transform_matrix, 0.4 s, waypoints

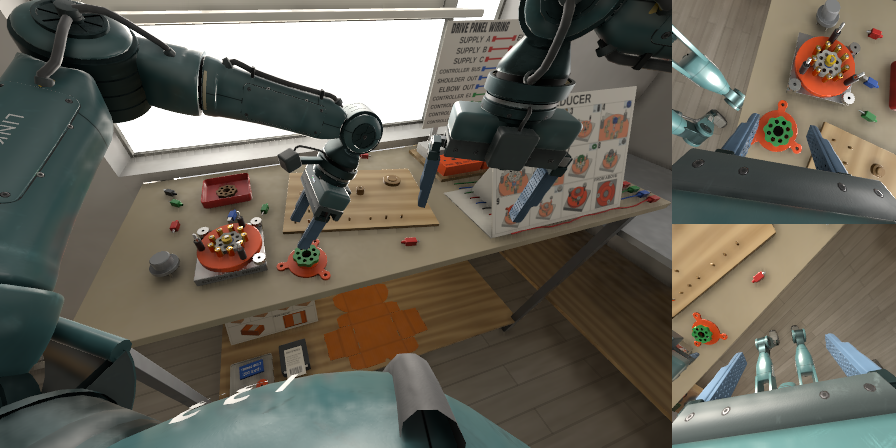R 408 -86 219, 0 0 -100, 0 -100 0, 110. L 414 173 100, -26 42 -87, 85 53 1, 66. Base. Camera 109 22 425, 71 19 -68, 26 -97 0
right matrix: 1.000 0.000 0.000 0.408 0.000 -1.000 0.000 -0.086 0.000 0.000 -1.000 0.219; gripper: 0.110
left matrix: -0.464 0.847 -0.259 0.414 0.733 0.531 0.425 0.173 0.497 0.008 -0.868 0.100; gripper: 0.066
base: 0.000 0.000 0.000

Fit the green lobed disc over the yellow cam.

right matrix: 1.000 0.000 0.000 0.408 0.000 -1.000 0.001 -0.086 0.000 -0.001 -1.000 0.219
left matrix: -0.457 0.850 -0.260 0.414 0.737 0.526 0.423 0.173 0.497 0.002 -0.868 0.037
